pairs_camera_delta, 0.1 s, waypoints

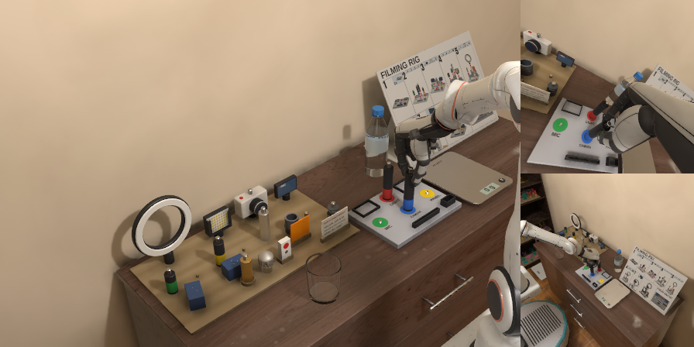R 381 -1 1631, 6 83 56, -41 -49 77, 9, tips 20 45 177, 23 87 178, 10 63 99, -14 59 88, -31 57 80. Base. Camera 1862, -7 -83 -55

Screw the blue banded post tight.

position x=-1 y=+1 z=+0 rotation rx=-0.4 ry=-0.2 rz=-0.6 grip=+5 thumb thumb_x=+1 thumb_y=-4 thumb_z=-1 index index_x=+0 index_y=+4 index_z=-1 middle middle_x=+0 middle_y=+0 middle_z=+0 ring ring_x=+0 ring_y=+0 ring_z=+0 little little_x=+0 little_y=+0 little_z=+0 | base forward=+0 left=+0 turn_left=+0.0
